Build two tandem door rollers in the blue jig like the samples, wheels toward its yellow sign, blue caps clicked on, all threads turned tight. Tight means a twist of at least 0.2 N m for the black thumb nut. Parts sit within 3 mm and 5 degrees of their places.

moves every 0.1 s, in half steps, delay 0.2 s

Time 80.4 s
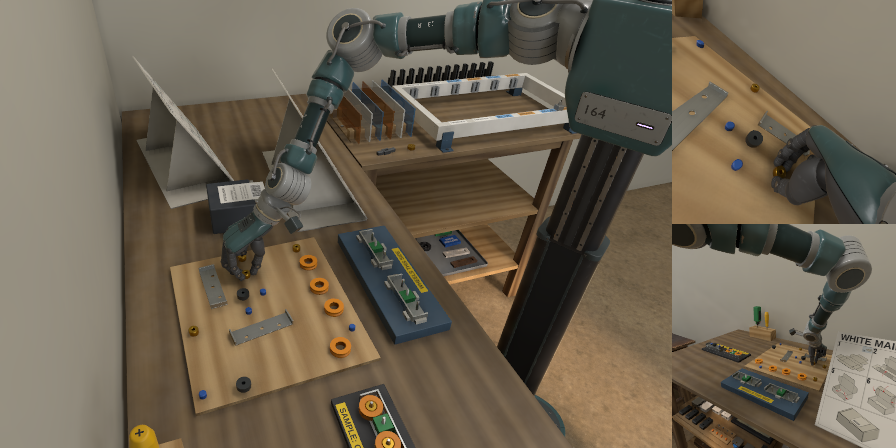C538 R454687445500600500407500464011t515534625i524559626m506561625r490540564l479539558e510578501

R529448493r500500497
R551444489r500500497l500500498
R580446479r500500497l500500498
R605456471
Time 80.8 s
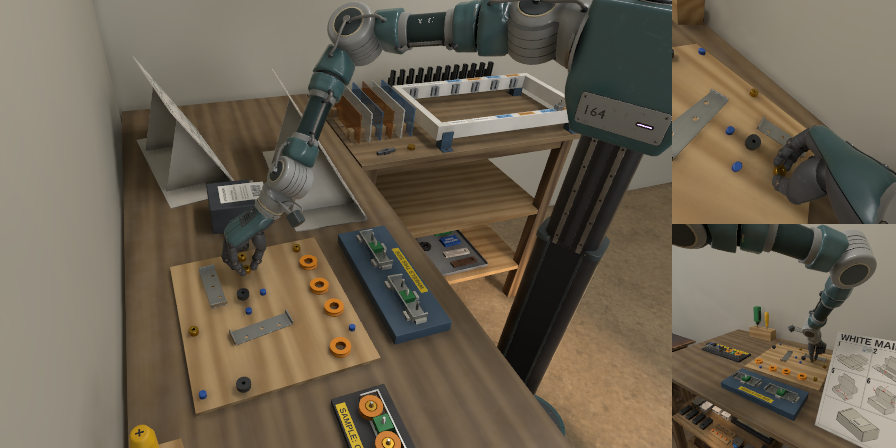C538 R457680444500600500407500464010t515534624i525559626m506561625r490540561l479540555e512573506

R624470465r500501497l500501498e507486517
R630482464e500494502
R632492462
R634498464r499501499l500501498
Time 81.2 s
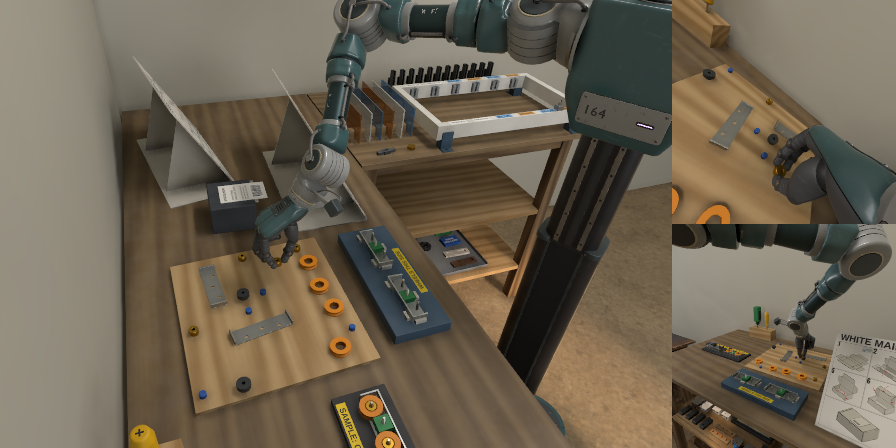C538 R478671438499600500407499464010t515534624i525558626m506561625r491540558l479540553e513571510

R634500464
R634500464
R634500464t502512496i498493497r500501499
R632500464e488554437
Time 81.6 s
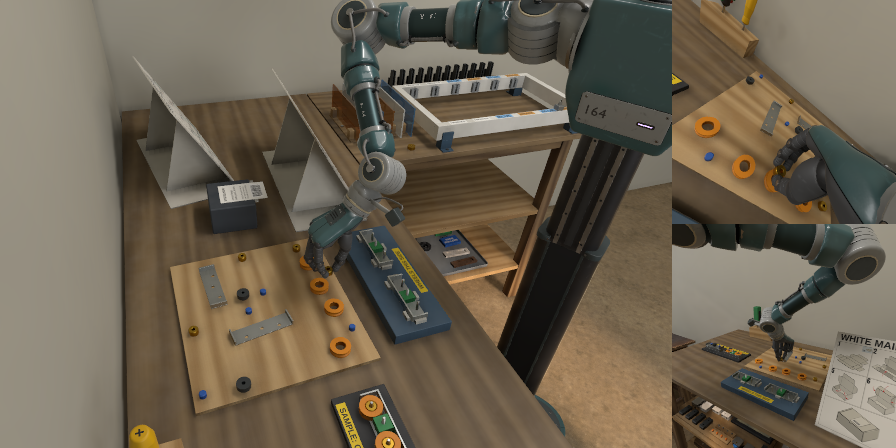C538 R505671430499600500407499464010t515534624i525558626m506561625r490541557l478542551e511577504

R624500465e490558429
R611500468e499562428
R595506476e506560438
R574512483e509550449
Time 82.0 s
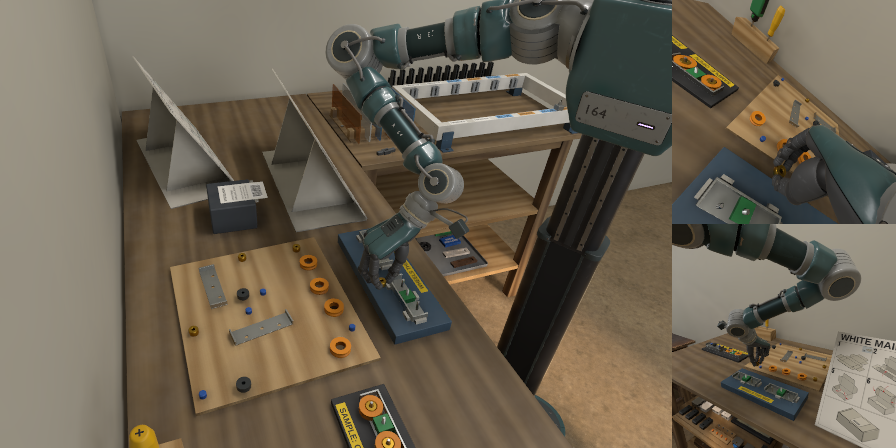C538 R531671423500600499407500465010t516534624i524559625m506560625r490542556l478542551e510589490

R545518488
R525520494
R508514499
hold
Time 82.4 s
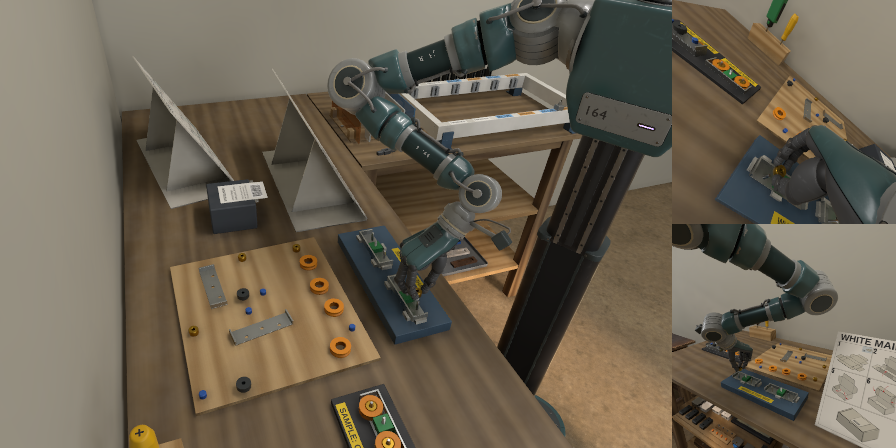C538 R544674419500600500406500465010t516534624i524559625m506560625r490542556l478542551e511598482

hold
hold
R504502498
R504506498
R502510498
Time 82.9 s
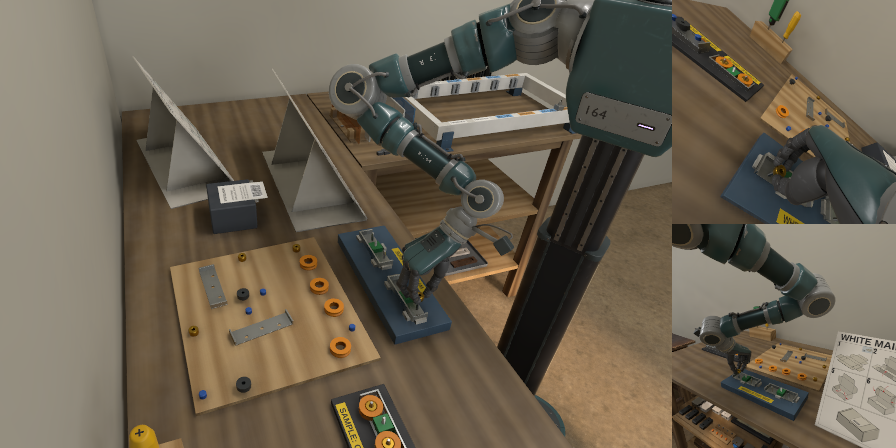C538 R544675419500600500406500465010t516534624i524559625m506560625r490542556l478542551e512598482

R502510500
R502510500
R504510500
R504512500
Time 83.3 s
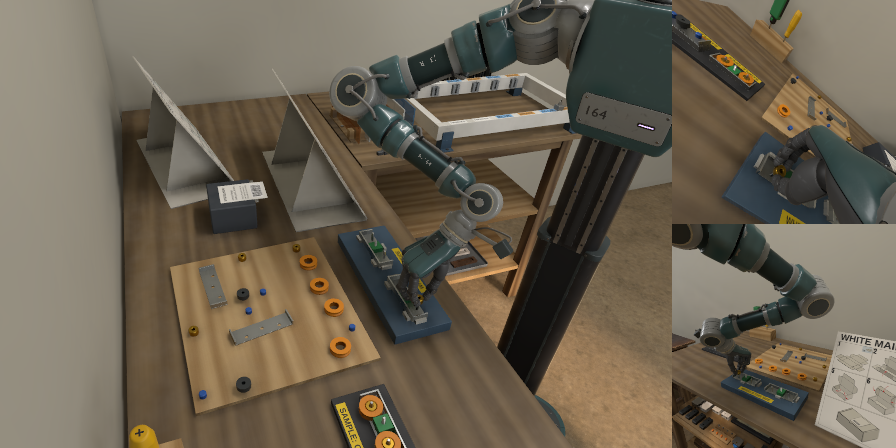C538 R544677419500600500406500465010t516534624i524559625m506560625r490542556l478542551e512599481

R502512500
hold
R504502500
hold
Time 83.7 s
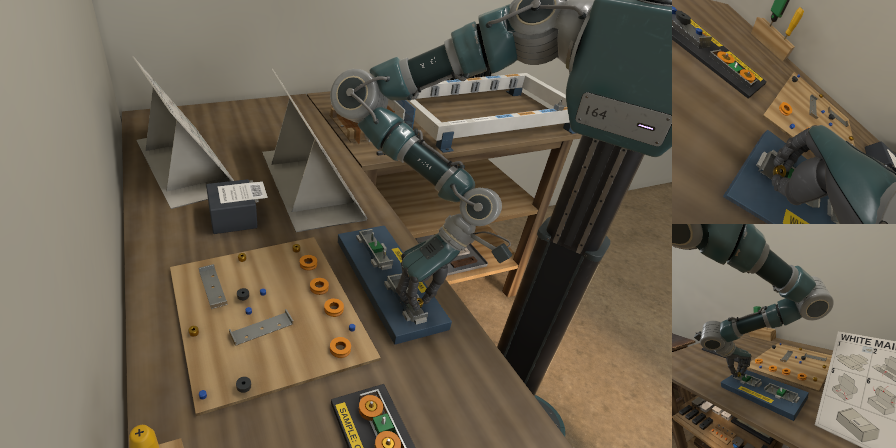C538 R544680419500600500407500465010t516534624i524559625m506560625r490542556l478542551e513600481

hold
hold
hold
hold
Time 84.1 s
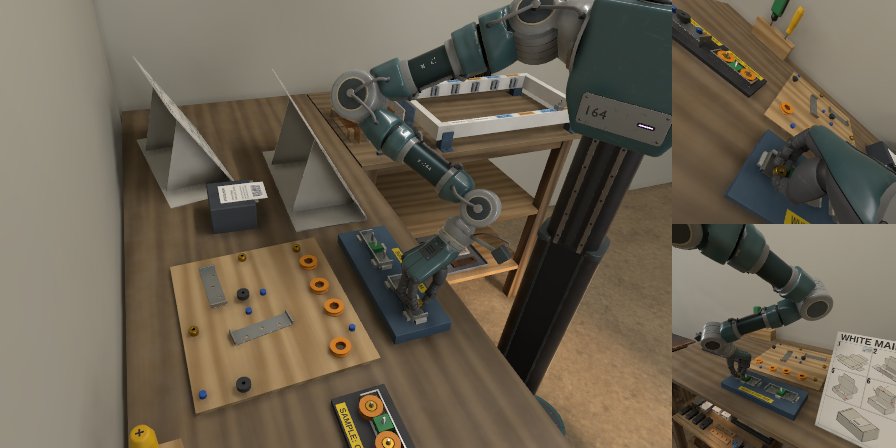C538 R544680419500600500406500465010t516534624i524559625m506560625r490542556l478542551e513600481

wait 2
R504500500t500506499i499496499m500497499
Rt500499500i500499500m500499500
Ri500501500m500501500
Rt500499500i500502500m500502500
Rt500498500i500502500m500502500
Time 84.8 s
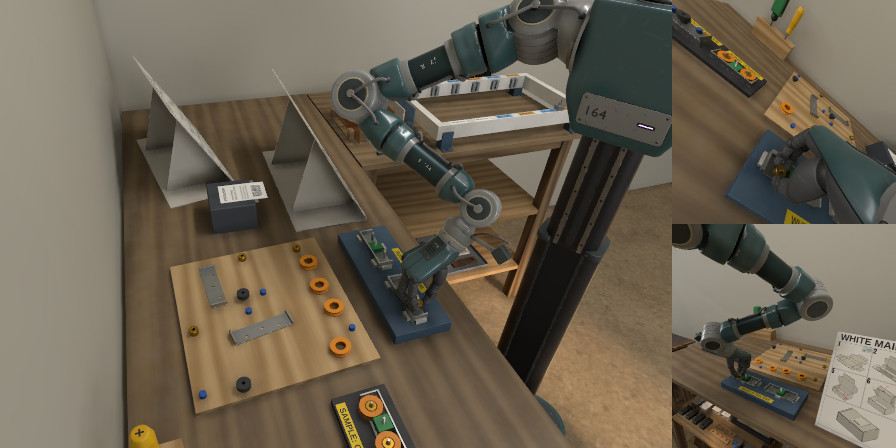C538 R544680419500600500406500465013t516533625i525560626m506562626r490542556l478542551e513600481

Rt500497500i500503500m500503500
Rt500496500i499505500m500504500r500499504l500499503
hold
Ri499502500m500501500r500499507l501498506
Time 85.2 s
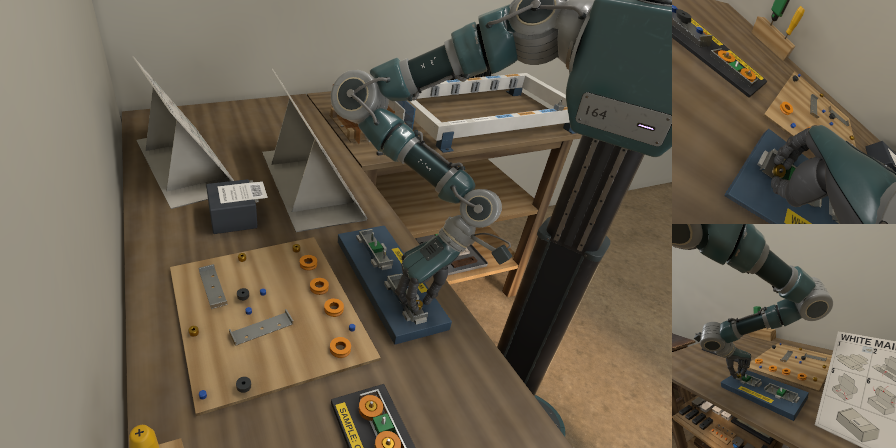C538 R545680419500600500407500464019t515530625i524563626m506565626r490542557l478541551e513601481

hold
R502490500r500500504l500500503
R502474500r500500502l500500502
R488462499r500500502l500500502
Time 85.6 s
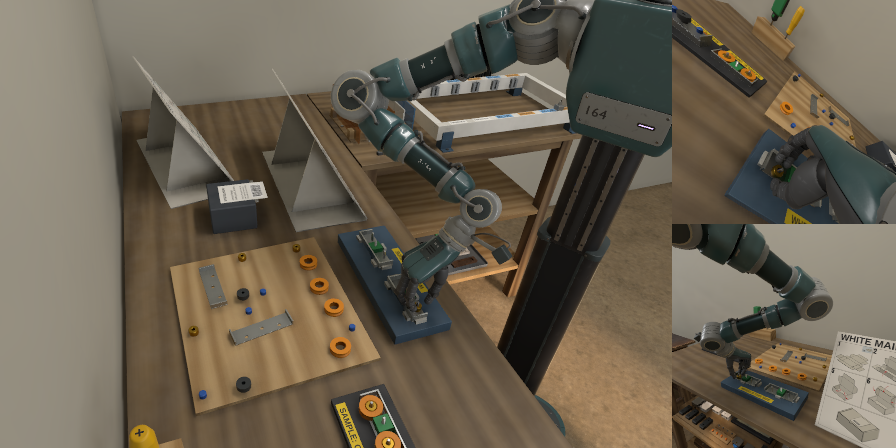C538 R544679419500600500407500465022t515529624i523565626m506566626r490541564l479540557e513600481

R462460495
R429470490e481442532
R399484487r500500501e483436537
R379494485e486440539
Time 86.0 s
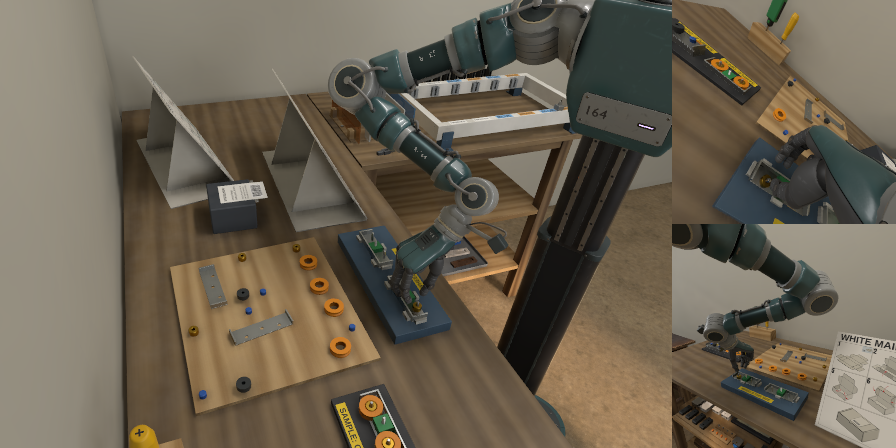C538 R537672418500600500407500464022t515528625i523565626m506566626r490541565l479540559e510593485

R371498482e491450535
R367498482e493456528
R365498482
R367498482
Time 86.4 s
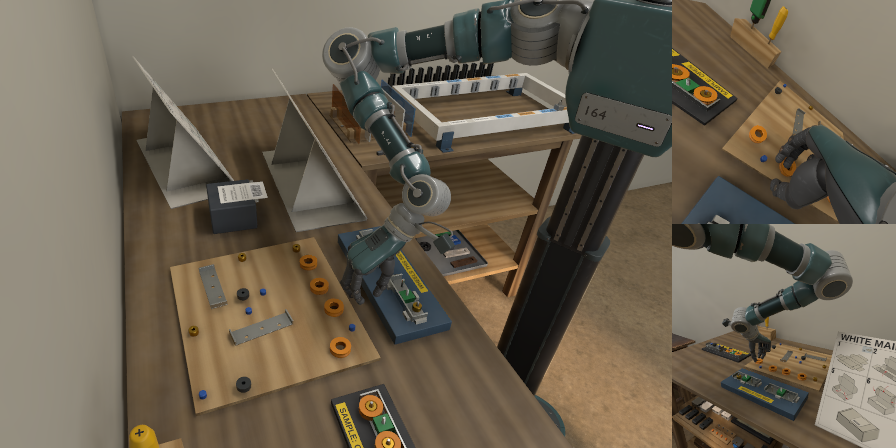C538 R510672414500600500407500464022t515528625i523565626m506566626r490541566l479540559e508583491

R367498482
R367496480
R367498480
R367498482e489494463
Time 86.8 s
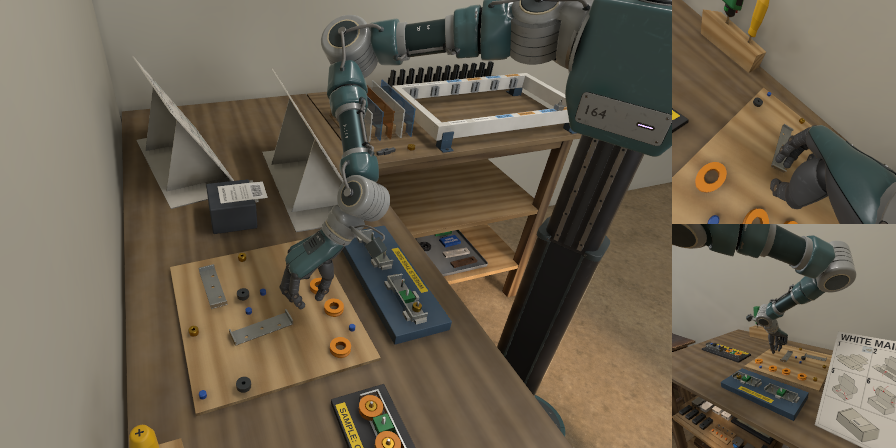C538 R482672411500600500407500464022t515528625i523565626m506566626r490541566l479540559e507579491

R367498482
R371498482
R379502483
R395508486
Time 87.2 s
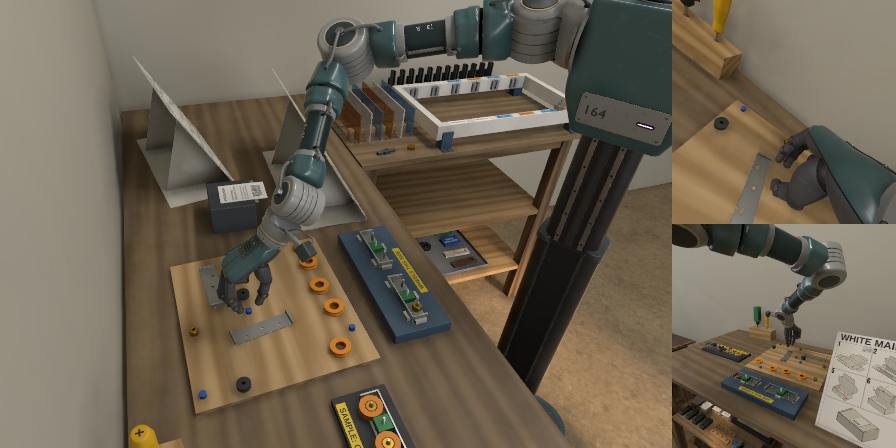C538 R454672407500600500407500464022t515528625i523565626m506566626r490541566l479540559e505579482

R419518489
R446524493
R474528498
R494522499
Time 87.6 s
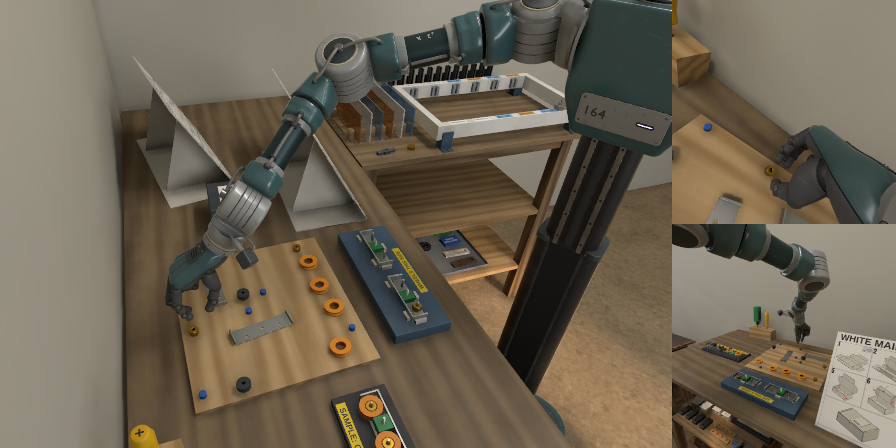C538 R436675404500600500407500464022t515528625i523565626m506566626r490541566l479540559e505584469

hold
hold
hold
hold
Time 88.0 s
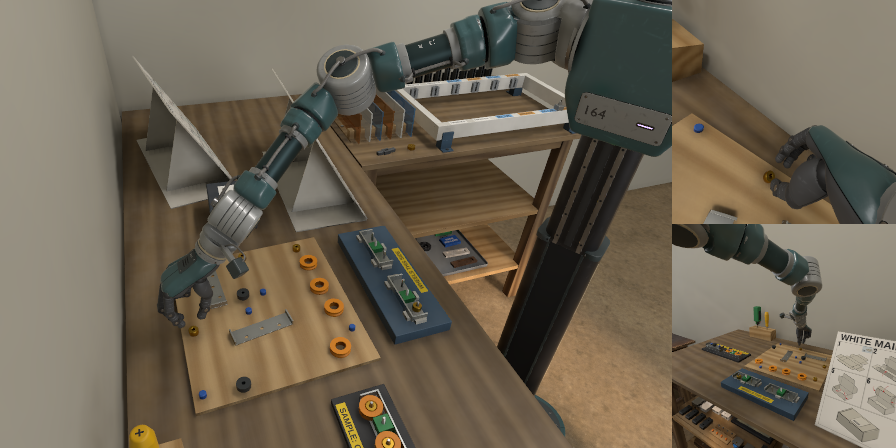C538 R434678404500600500407500464022t515528625i523565626m506566626r490541566l479540559e506586466

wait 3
R508514503t500498500i500502500m500501500
R508528503e506518478
R506536501e510524473
R504530500e510524473
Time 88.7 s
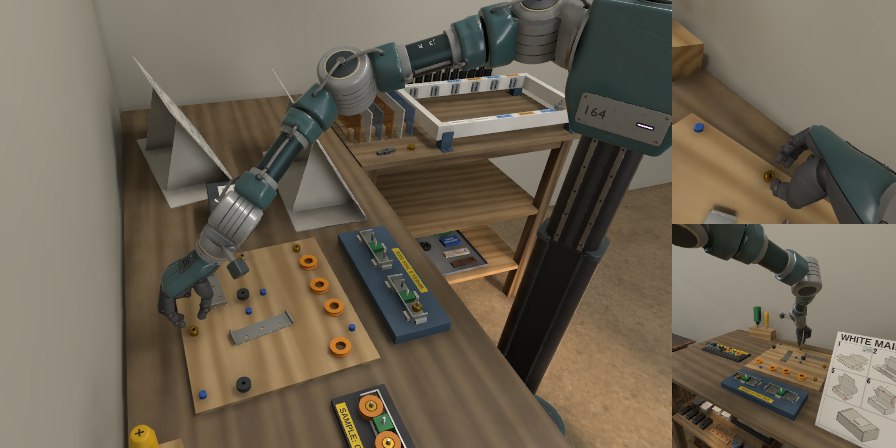C538 R435681405500600500407500464024t515527625i523567626m506566626r490541566l479540559e506588465

R506524501
R506514503
hold
R504500502
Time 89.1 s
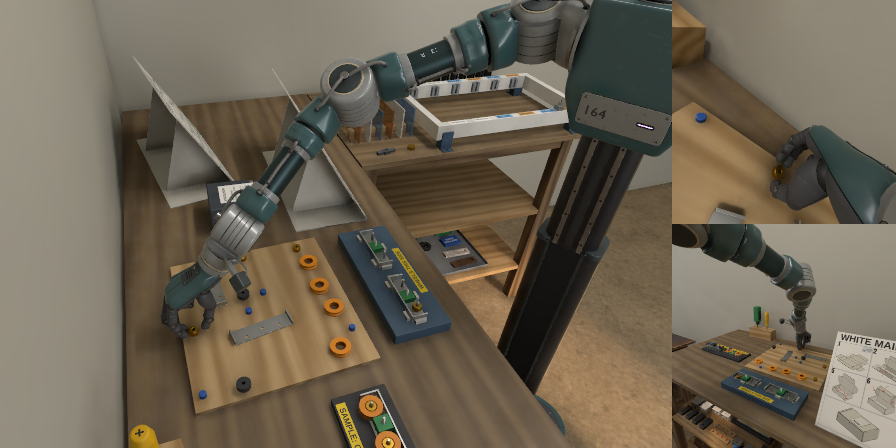C538 R435687404500600500407500464025t515527625i523567626m506567626r490541566l479540559e508591461

hold
R506498501
Rt500504500i500496500m500497500
Rt500506500i500494500m500494500
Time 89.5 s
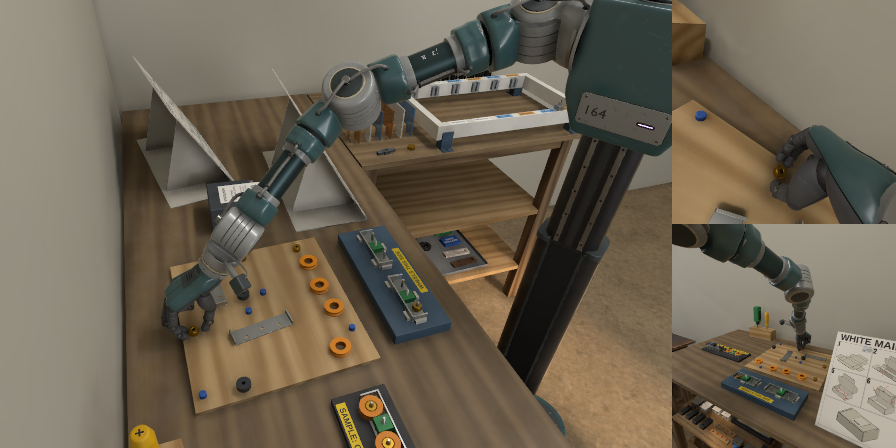C538 R435687404500600500407500464025t515527625i523567626m506567626r490541566l479540559e508591461

R506498503i500494500
Rt500505500i500493500m500494500
Rt500505500i500493500m500494500
Rt500500499i500493499m500499499
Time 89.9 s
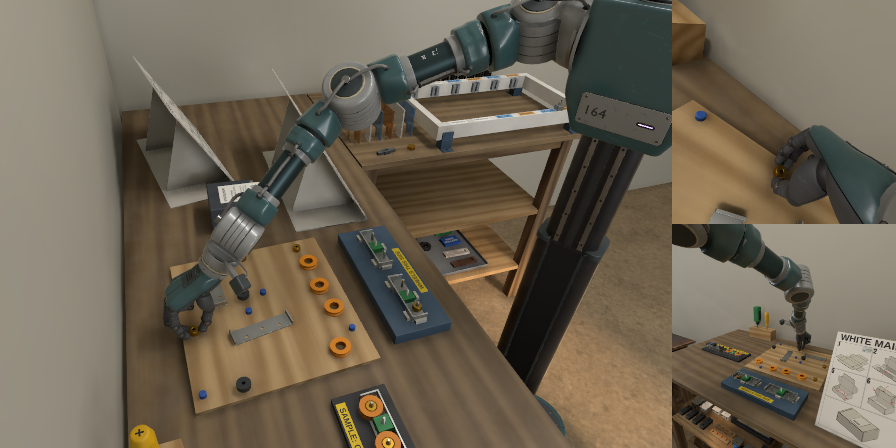C538 R434687404500600500407500464015t515532625i524561626m506561626r490541566l479540559e508591461

Rt500503499i500497499m500498499
Rt500508498i499497499m500496498r500500499
Rt501513497i499496499m500494498r500500497l500500497
Rt501512497l501500497
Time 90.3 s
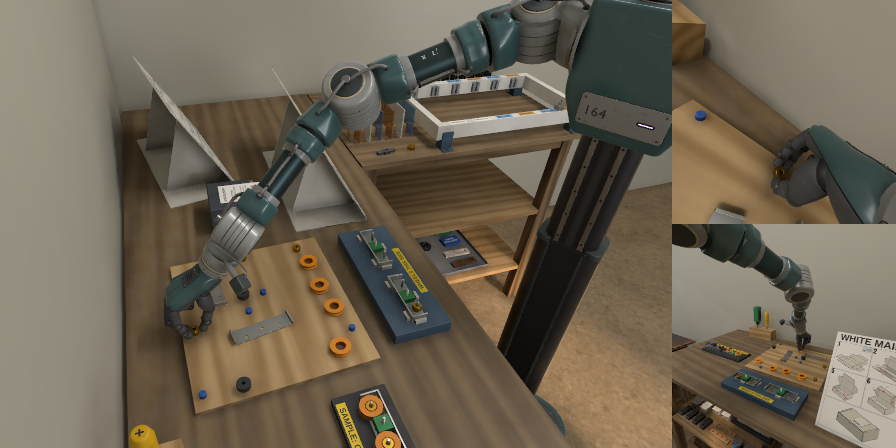C538 R435687404500600500407500464012t515532625i524558626m506560626r490541566l479540559e508591461

R506494503i499495498r500500497
R508482503t501512496m499493497r500500497l501501498
R512464503t501511497l500500498
R530448507t501509498i499497499m500494498r500500497l500500498
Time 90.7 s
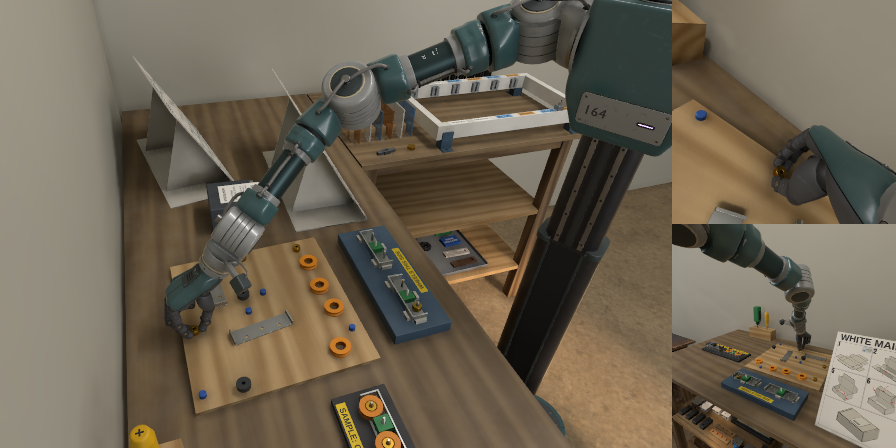C538 R435686405500600501407500464011t515533625i524557626m506560626r490540562l479540556e507590462

R553440515r500500497l500500498
R584444524l500501498
R608456532t500511496i499496498r500501497l500501498
R625470535t500512496i499495498m499493497l500501498e506472585
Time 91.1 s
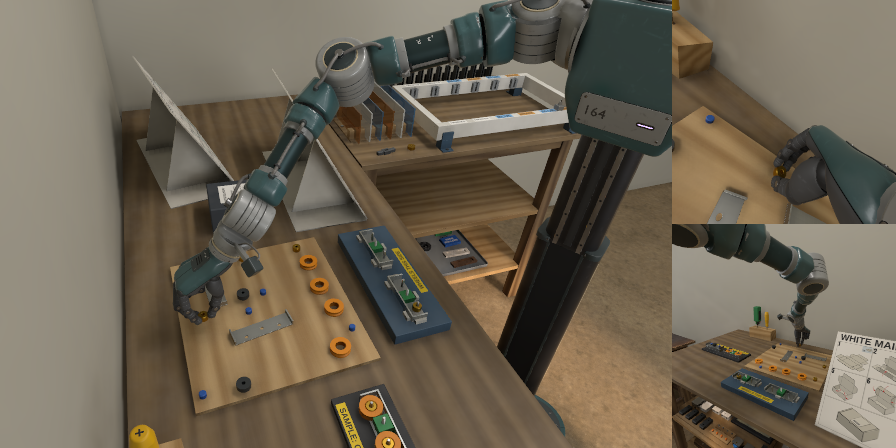C538 R447674408499600500407499465011t516533625i524558626m507560626r490540559l479540553e505582476

R631482538t500513496e510478571
R635492538r499501499l500501499e513484561
R635498538
R637502539
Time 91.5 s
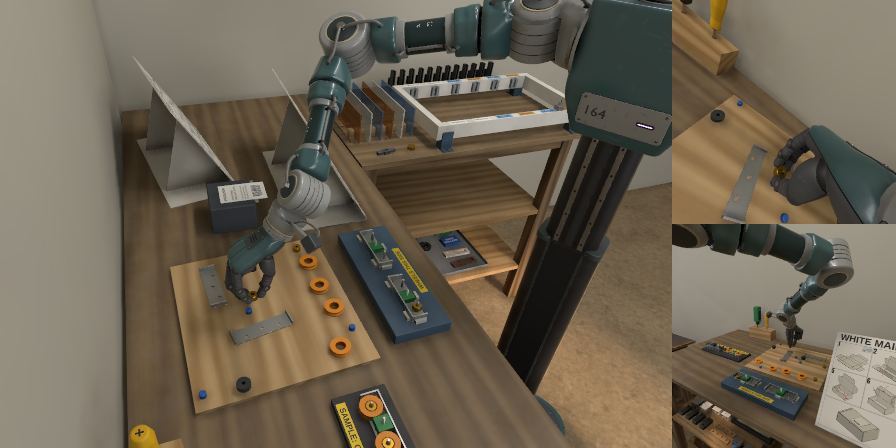C538 R469671415499600500406499465010t515533624i524557625m506560626r490541557l478541551e507577493

R635502538m500492496r500501499
R635502540
R633500540
R633500538e507510511
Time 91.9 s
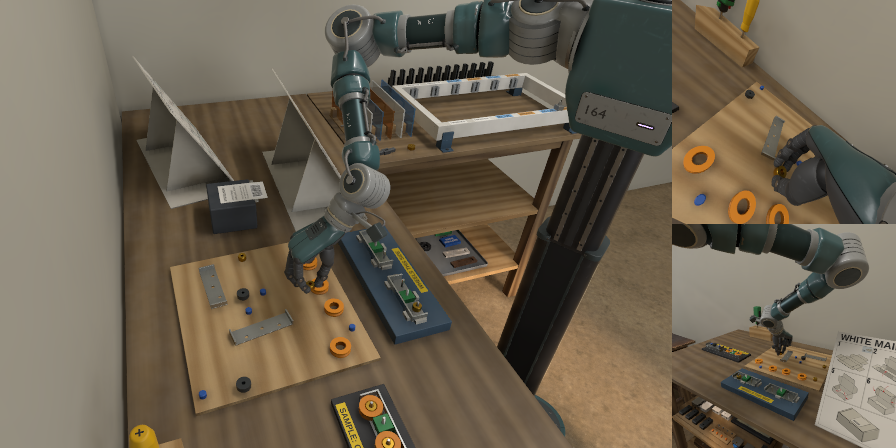C538 R496671423499600500407499465010t515533624i524557625m506560626r490542556l478542551e510577501

R631500538e504514500
R625500535
R616502533
R596508527
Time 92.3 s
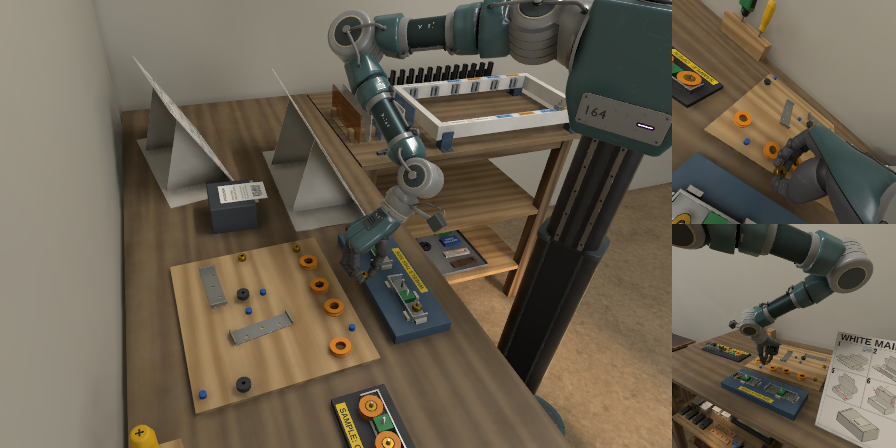C538 R522671430499600500407499465010t515533624i524557625m506560626r490543556l478542551e511580502

R572514521t500510497i499496499m500493497
R545518512t500509498i499497499m500494498
R526520506
hold
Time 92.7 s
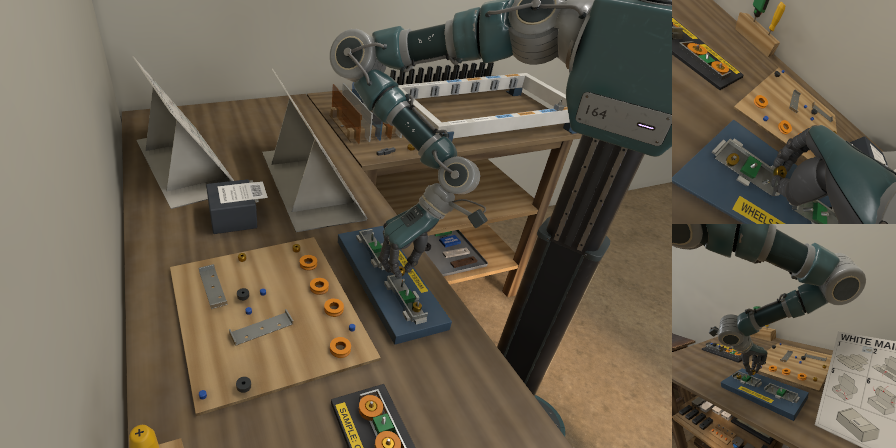C538 R538673435500600500407500465011t515533625i524558626m507560626r490543556l478542551e512588499

hold
R502500500
hold
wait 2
R502500500
